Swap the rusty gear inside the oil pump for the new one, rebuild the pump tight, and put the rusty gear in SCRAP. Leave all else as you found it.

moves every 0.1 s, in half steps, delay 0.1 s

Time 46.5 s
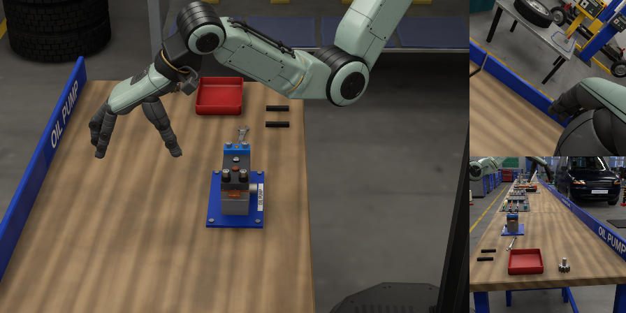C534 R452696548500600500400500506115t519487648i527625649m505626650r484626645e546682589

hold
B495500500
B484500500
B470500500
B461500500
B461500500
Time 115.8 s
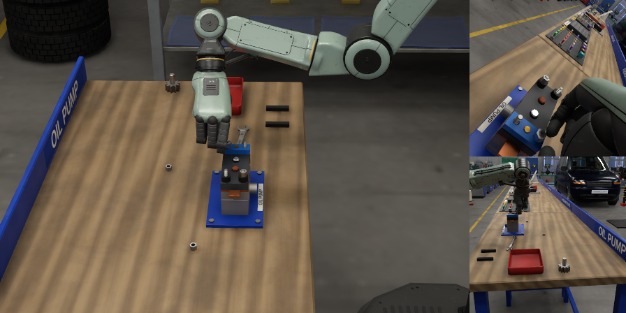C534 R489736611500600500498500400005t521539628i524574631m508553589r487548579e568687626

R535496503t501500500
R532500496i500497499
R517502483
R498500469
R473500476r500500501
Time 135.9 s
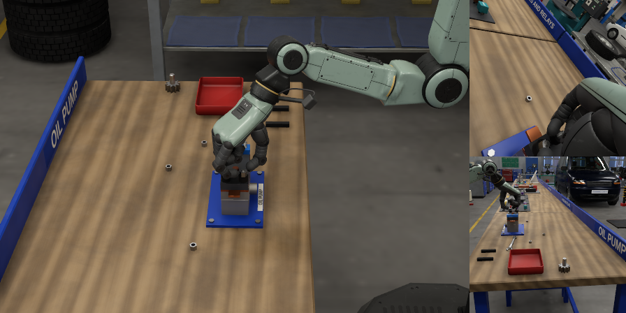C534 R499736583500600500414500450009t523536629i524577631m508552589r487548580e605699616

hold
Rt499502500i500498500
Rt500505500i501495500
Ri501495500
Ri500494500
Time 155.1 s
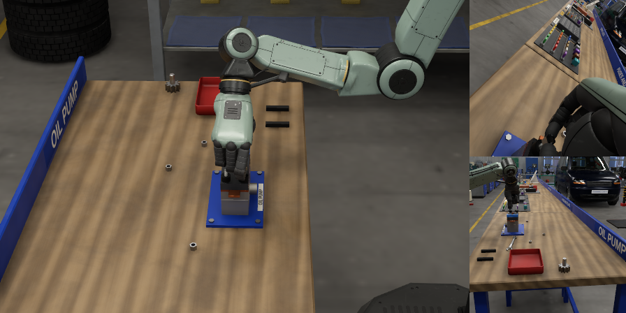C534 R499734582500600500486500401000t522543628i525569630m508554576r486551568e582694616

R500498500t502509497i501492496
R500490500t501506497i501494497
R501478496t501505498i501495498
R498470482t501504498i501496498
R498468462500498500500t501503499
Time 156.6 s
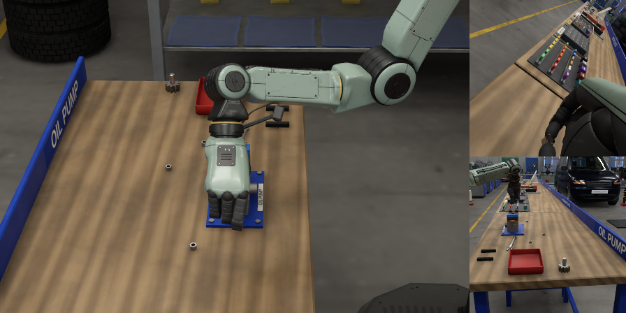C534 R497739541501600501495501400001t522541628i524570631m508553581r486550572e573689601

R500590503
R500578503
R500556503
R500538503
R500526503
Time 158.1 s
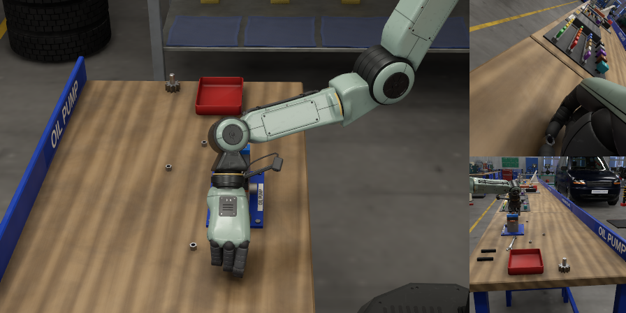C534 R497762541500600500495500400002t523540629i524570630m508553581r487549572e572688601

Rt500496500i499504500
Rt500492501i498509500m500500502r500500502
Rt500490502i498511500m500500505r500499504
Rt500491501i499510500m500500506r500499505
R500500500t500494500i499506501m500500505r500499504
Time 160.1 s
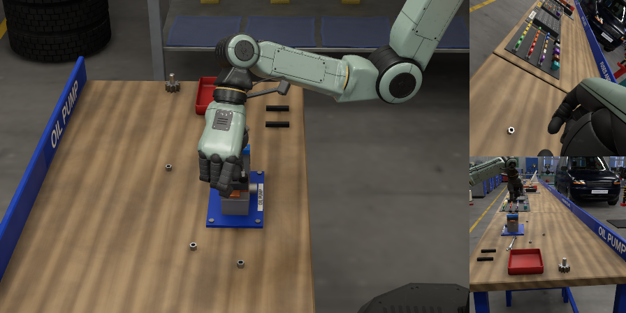C534 R493726562500600500468500405014t523534628i523580631m508552589r487549580e579692610

R487512594503536500500
R489532566503526500500
R493550537502514501500
R497548515
R499536502
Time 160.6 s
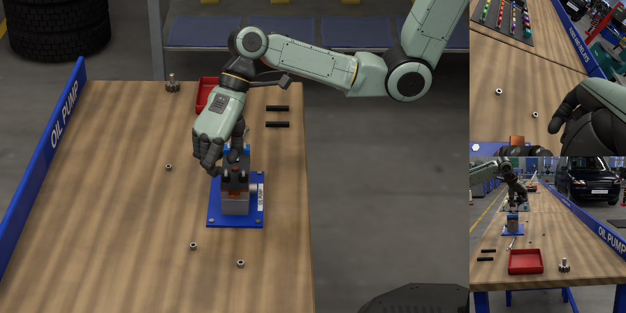C534 R490734583500600499443500418014t523534628i523580631m508552589r487549580e587696616

R498524499
R500516500
R502508501500500500500
hold
Rt500499501
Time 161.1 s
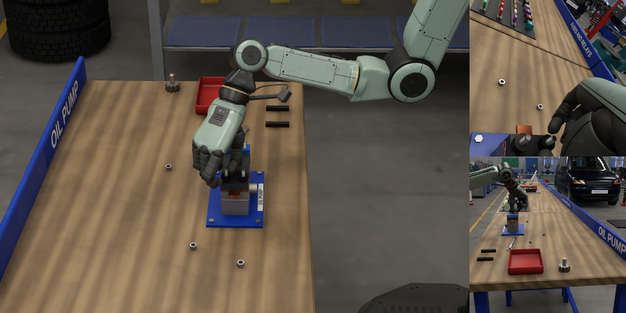C534 R490739583500600500443500418013t522534628i523580631m508552589r487549580e588696616

hold
Rt500501501i500498500
R500502500t500504501i501495500
Ri501495500
Rt500503500i501495500
Rt500502500i500495500
Rt500497500i500495500
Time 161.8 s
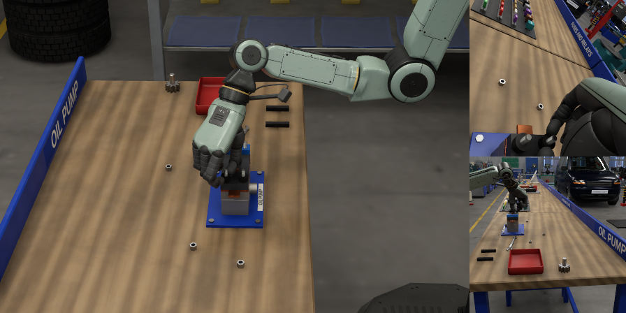C534 R490739583500600500443500418006t522538629i524574631m508552589r487549580e588696616

Rt500498499i500499499
Rt500501499i500498499m500500498r500500498
R500500500i500499499m500500496r500500496
R500492500t500503499i500498499
R500484500m500500496r500500496
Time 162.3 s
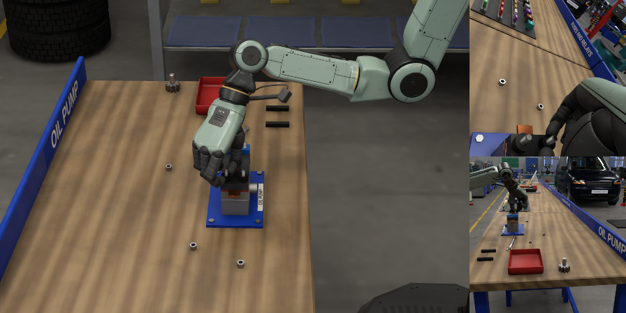C534 R490739583500600500443500418006t522537628i524572631m508552586r487549577e588696616

R500480500i500497499m500500496r500501497
R500480500
R500476500m500500498r500501498
R497472498
R485466494
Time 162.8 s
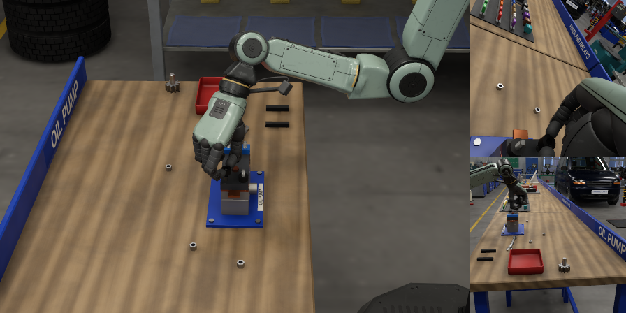C534 R490734583500600500443500418005t522538628i524571631m508552582r487550573e587696616

R469466485
R445478473501498498500
R424494465
R413504460500498500500
R415510461499496502500
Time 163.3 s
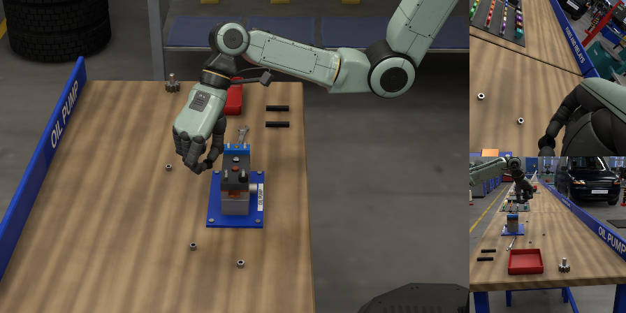C534 R478727577501600500444501417005t522538628i524571631m508552582r487550572e574690613

R427530467
R447552474
R473576486
R492590497
R499592502
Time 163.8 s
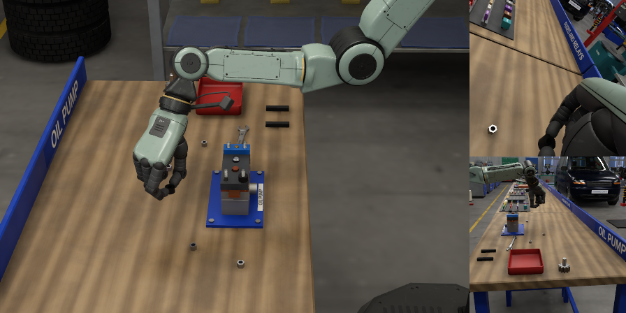C534 R461741569501600500446501416005t522538628i524571631m508552582r487550572e558681609

R500584503
R503568502
R503552502
R502534501
R500522500
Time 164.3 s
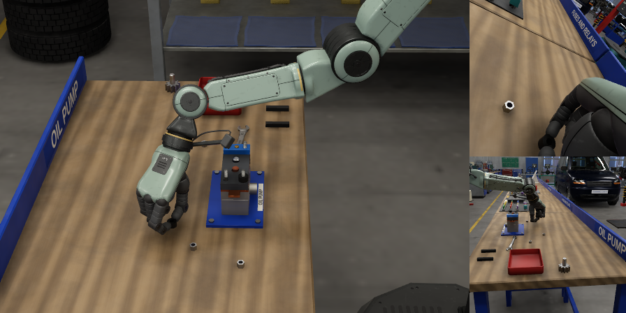C534 R462760569501600500446500416005t522538628i524571631m508552582r487550572e555679609

R500512500
hold
hold
Rt500501500
Ri500499500
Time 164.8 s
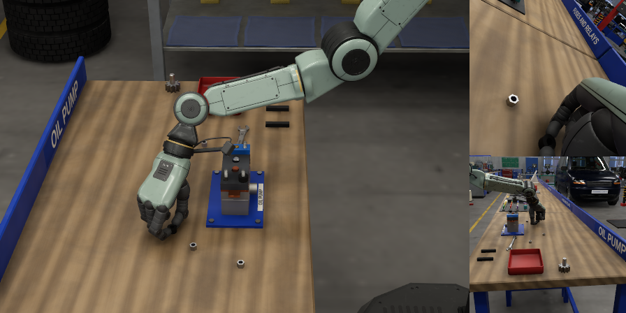C534 R461762569500600500445500416005t522538628i524571631m508552582r487550572e555679609

Rt500499500i500501500
hold
Rt500499500i500501500
Rt500498500i500501500
Rt500496500i499504500
Rt500494500i499508500m500500502r500499502
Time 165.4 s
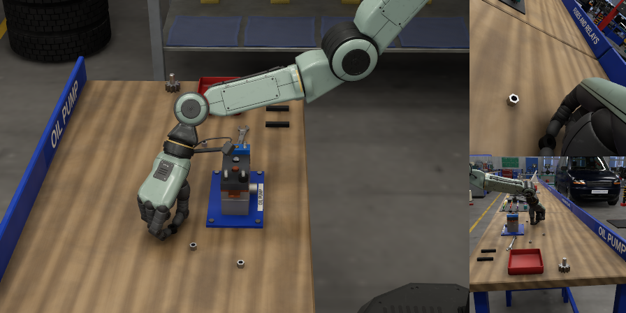C534 R462762569500600500445500416008t522535628i524573630m508552582r487550572e555679609

Rt500497500i499509500m500500505r500499505
Rt500500501i499507501m500500506r500499506
R500498500t500502501i499505501m500500505
R500492500m500500503r500500503
R500486500i500501500
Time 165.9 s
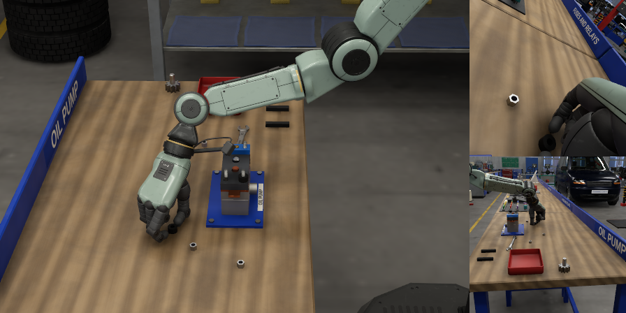C534 R462762569500600500445500416016t522532629i523583631m508552588r487549578e555679609

R500472500i500497500m500500501
R500456500
R500438500i500497500
R500424500
R498410499i500499500
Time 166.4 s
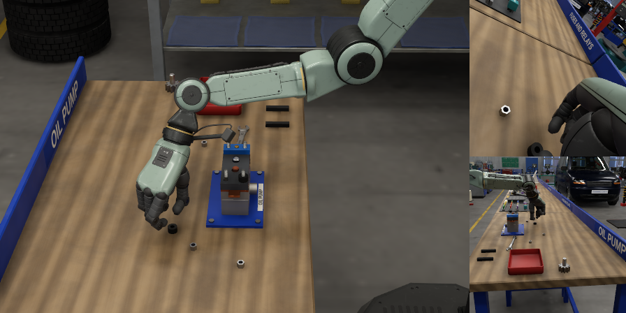C534 R462750569500600500445500416014t522533629i523580631m508552589r487549579e559682610

R502404501
R518412506
R537428514
R562458523
R585484529501502498500
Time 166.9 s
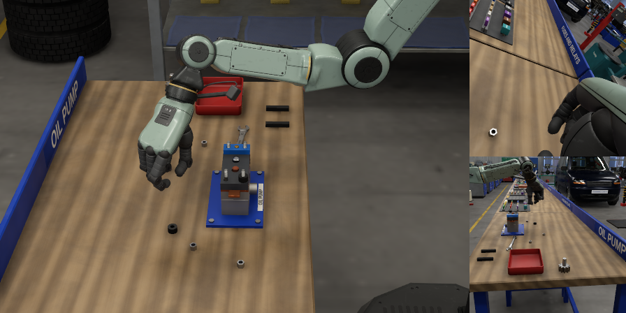C534 R467727571499600500445499416014t522533629i523580631m508552589r487549579e566686611

R595500532
R595504532500502497500
R593508532500502497500
R587514530
R561534522
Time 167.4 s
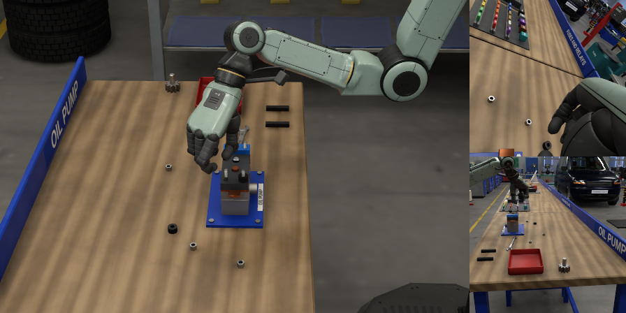C534 R493727580499600500443499418014t522533629i523580631m508552589r487549579e590696615

R531550512
R509548504500502497500
R502536501
R501524498500500500500
R501514498
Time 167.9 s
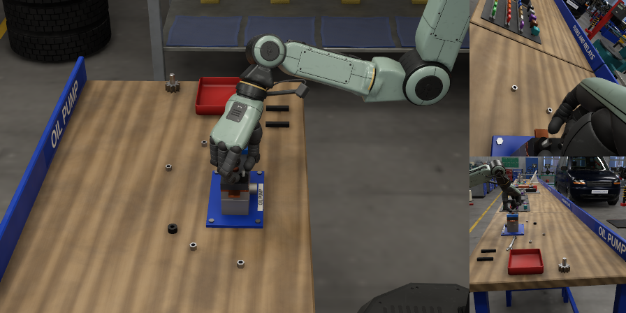C534 R499738582500600500443500418014t522533629i523580631m508552589r487549579e596698616

R500508500
hold
R500500500
hold
R500500500t500501500i500498500
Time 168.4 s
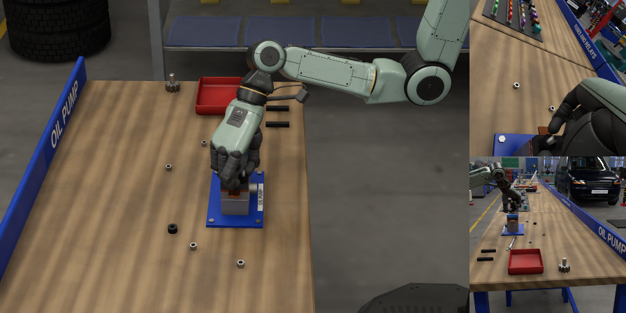C534 R499739582500600500443500418014t522533629i523580631m508552589r487549579e596698616

Rt500504500i501495500
Ri501495500
Rt500504500i500495500
Ri500495500
Ri500495500
Rt500497500i500497500
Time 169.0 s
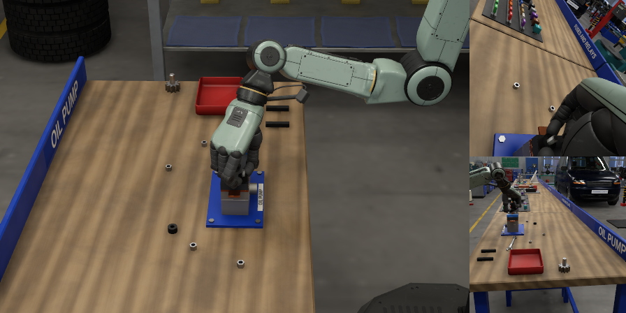C534 R499739582500600500443500418006t522537629i524573631m508552589r487549579e596698616

Rt500500499i500498499m500500499r500500499
R500500500t500502498m500500497r500500497
R500492500t501504498i501498498m500500496r500500496
R500484500m500500496
R500480500i500497499m500500496r500500497
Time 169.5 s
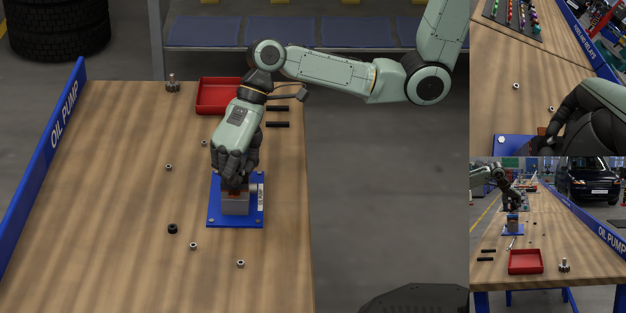C534 R499737582500600500443500418006t522537628i525571630m508552585r487549576e596698616

R500480500m500500497r500501497
R500478500t500502500m500501497
R500474497
R499468487501506498500
R495462472500514500500
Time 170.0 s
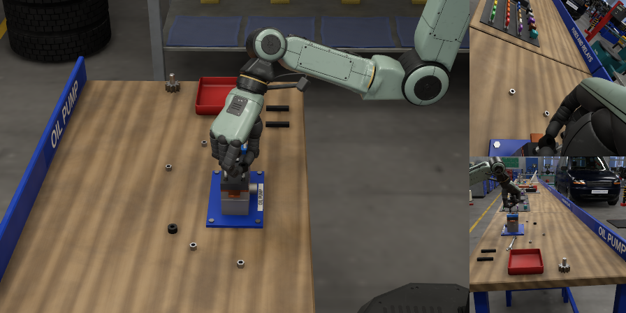C534 R499730581500600500441500419006t523537629i524571631m508553581r487550573e594698616

R491476444500526500500
R486494421500538500500
R485504408500544500500
R485512408500544500500
R486534423499536502500
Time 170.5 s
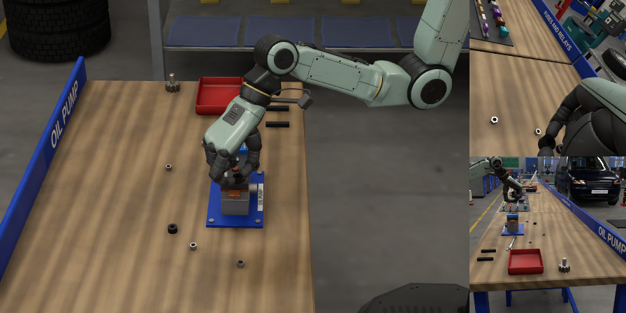C534 R495728561501600500417501444006t523537629i524571631m508553581r487550573e594697609

R491556444499526502500
R495578472499514502500
R499592492
R502592501
R502582501
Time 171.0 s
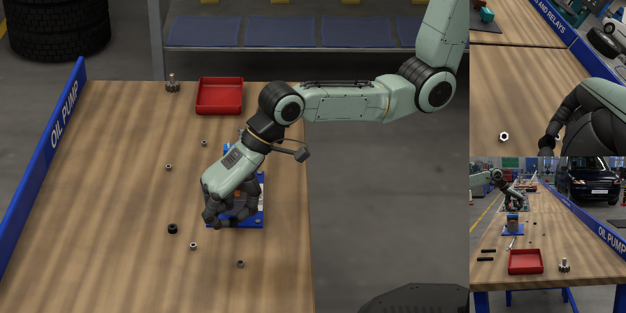C534 R494749553501600500411501454006t523537629i524571631m508553581r487550573e596697608

R502566501
R502550501
R502536501
R502524501
hold
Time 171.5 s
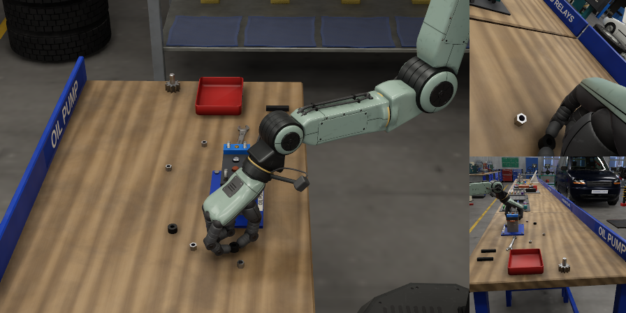C534 R494762553500600500411500454006t523537629i524571631m508553581r487550573e596697608

hold
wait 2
Rt500501500i500499500
Rt500499500i500501500
hold
R500502500t500499500i500501500
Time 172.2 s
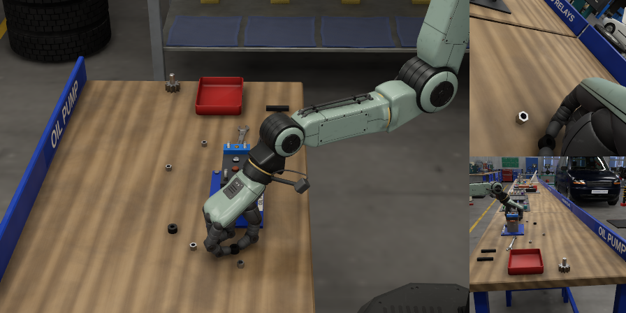C534 R494762553500600500411500454008t523536629i524572631m508553581r487550573e596697608

Rt500499500i500501500
Rt500496500i499504500
Rt500494500i499509500m500500503r500499502
Rt500497500i499509500m500499505r500499504
Rt500501500i499508500m500499506r500499505
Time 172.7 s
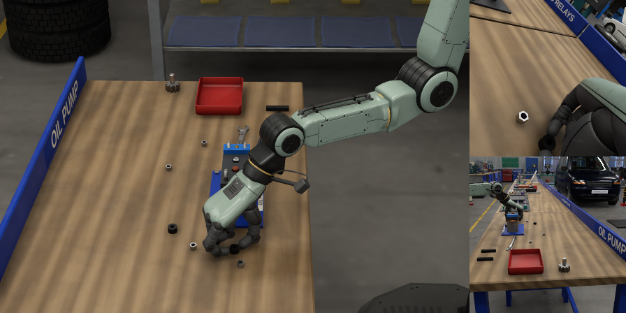C534 R494762553500600500411500454016t523531629i523578630m508553583r487549574e596697608

R500498500m500500505r500500504
R500492500m500500503r500500503
R500484500i500499500
R500472500i501497500m500500501
R500458500i501496500
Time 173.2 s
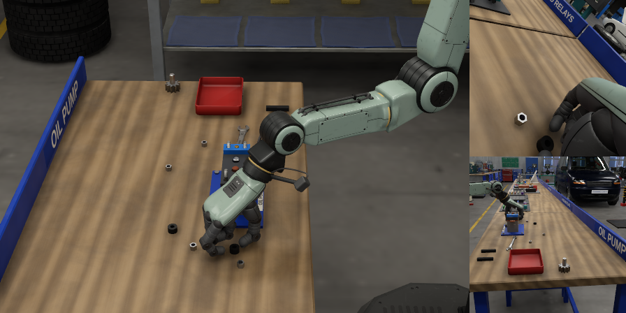C534 R494759553500600500411500454016t522533629i523583630m508552589r487549579e596698608

R500436500
R500420500i500499500
R500410500
R500404500
R497410500
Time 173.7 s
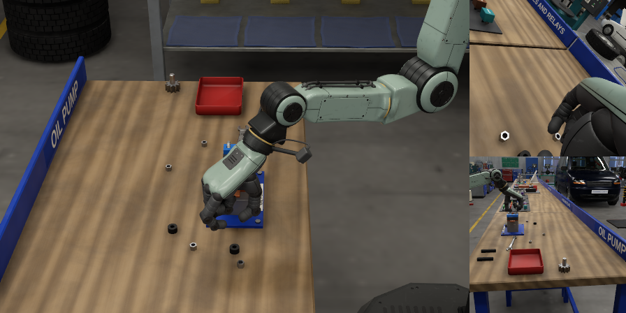C534 R494739553500600500411499454014t522533629i523580630m508552589r487549580e595697607

R497422500
R498442499
R500460500
R500478500
hold
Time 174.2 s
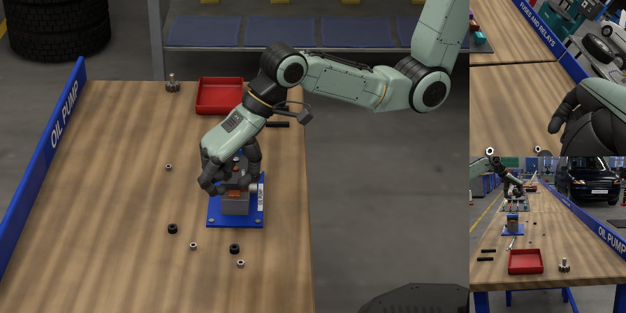C534 R494722553500600500411500454014t522533629i523580630m508552589r487549580e591696606

hold
hold
Ri500500501
Rt500497504i499505507m500500505
Rt500485515i500519517m499502524
Rt499471519i503534518m498527548
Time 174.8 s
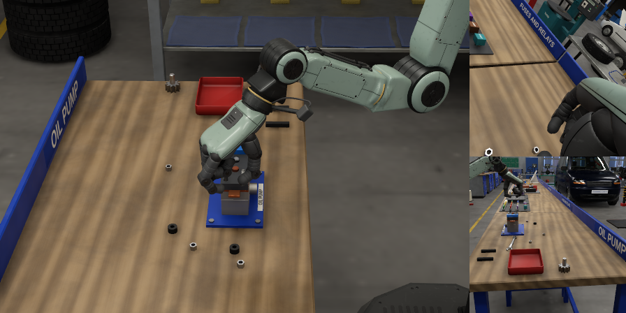C534 R494722553500600500411500454023t523528635i522588640m508552599r487549580e591696605

Rt498463513i506536509m500564551
Rt498470504i506520502m501561532
Rt498484499i505507500m502540510
Rt499494498i503504499m501519500
Rt499498499
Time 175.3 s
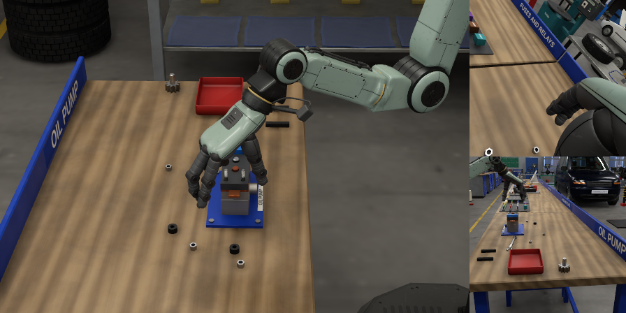C534 R494722553500600500411500454114t520488648i530623650m508621650r487549580e591696605

R500500503t500505501i500499500m500498499
R499500514500494500500t500509501i500496500m500491500
R501500530500484500500t500512501i500494499m500488500
R503502551500474500500t500511500i501494498m500489500
R502502568500466500500t500510500m500489500
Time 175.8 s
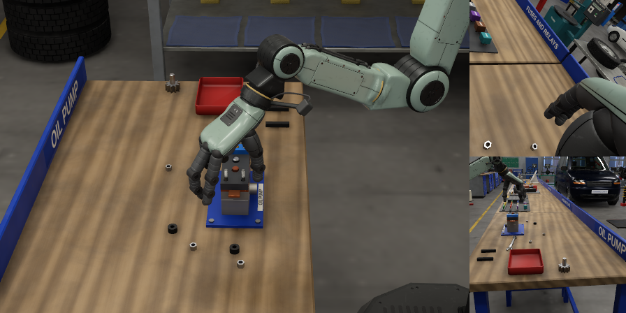C534 R494722558500600500415500447096t520499649i530614652m508614650r487549580e591696607

R504502584500456500500t500510500i500495499m500489500
R504502594500450500500t500511500i500493500m500489500
R503502598501450498500t500511500i500491500m500489500
R503502598501450498500t500511500i500490500m500490500
R503504598501450498500t500510500i500489500m500490500
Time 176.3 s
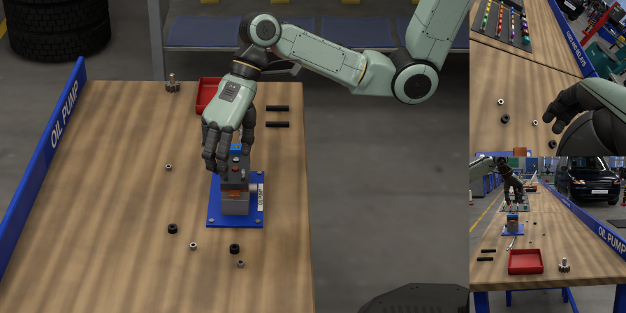C534 R495723585499600500450499413062t520517649i531601650m508594650r487549580e587696617

R503504596501450498500t500509500i500489500m500489500
R501502587501454498500t500509500i500489500m500489500
R502500576501460498500t500509500i500489500m500495500
R503500557502470497500t500503500i500490500m500496500
R502502538502480497500t500501500i500499500m500497500r500500499
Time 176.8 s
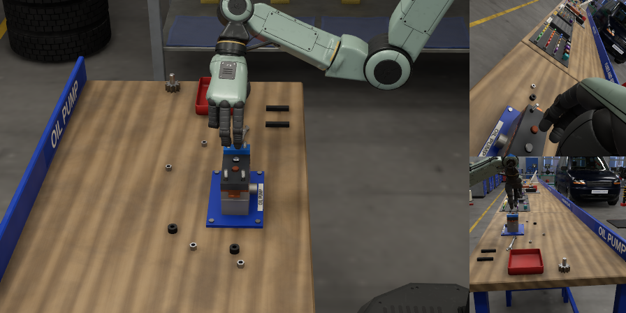C534 R496724606499600499486499401035t520529649i531585650m508582650r487549580e578692623

R500502520503490500500t500499500i500499500m500499500r500500501
Rt500503500i500498500
R500498500501500498500i500497500m500499500r500500499
Rt500501500i500499500m501500500r500500499
R498502499t500501500i500499500m500499500
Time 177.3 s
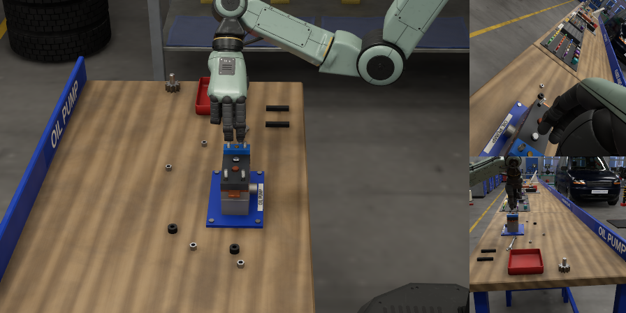C534 R496724609500600500493500400030t520531649i531581650m508580650r487549579e574690625

R498512499m500501500r500500501
R501522498500498500500
R503532500
R500536500500498500500
R500528500
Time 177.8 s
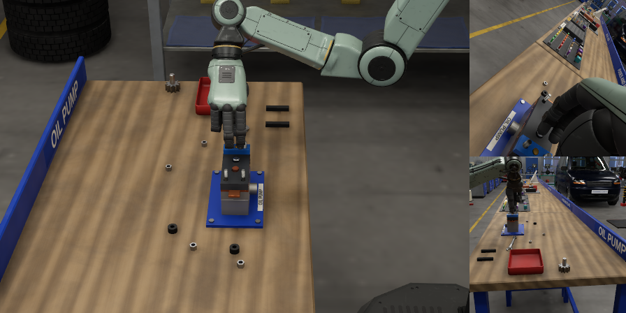C534 R496730609500600500494500400030t520532649i531580650m508580650r487549580e575691625

R500520500
R500514500502498501500
R500512500
hold
hold
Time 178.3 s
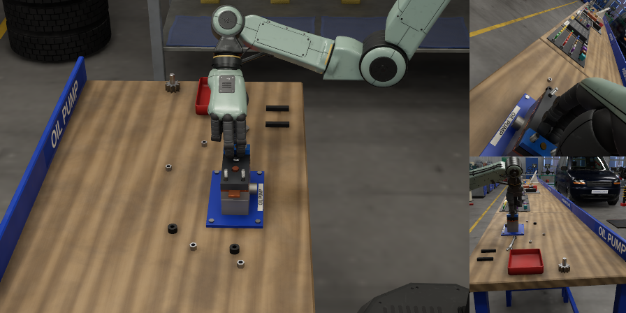C534 R496734609500600500495500400030t520532649i531580650m508580650r487549580e576691625

hold
Rt500504500i500497500m500497500
Rt500505500i500496500m500495500
Rt500505500i500495500m500495500
Rt500504500i500495500m500495500
Rt500499500i500495500m500501500
R500502500500500500500t500503499i500499499m500499499
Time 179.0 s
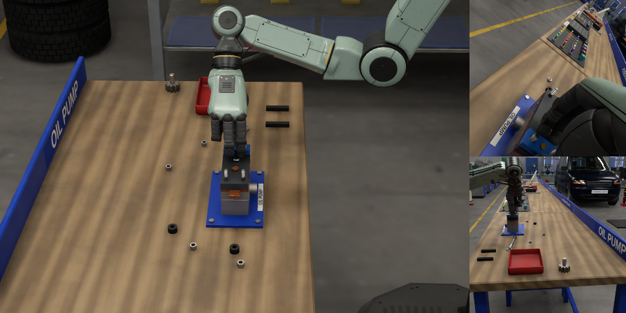C534 R496734609500600500495500400022t520536649i531576650m508576650r487549580e576691625

Rt500508498i499499499m500497499r500500497
Rt501510498i499498499m500496499r500500496
R500496500t501508498
R500490500r500500497
R500482500i500496499m500496498r500500497
